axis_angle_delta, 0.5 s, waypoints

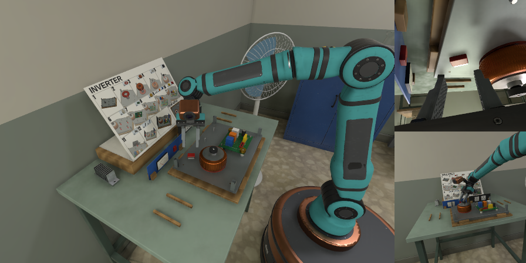R 546 449 901, -49 45 -75, -67 -75 -1, 41. Base. Camera 77 818 1385, 62 -53 -58, -66 -75 -1

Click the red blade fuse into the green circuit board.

position: -0.1 -0.1 -3.3; rotation: 0.05 0.71 0.71 1.5
base: 0.0 0.0 0.0
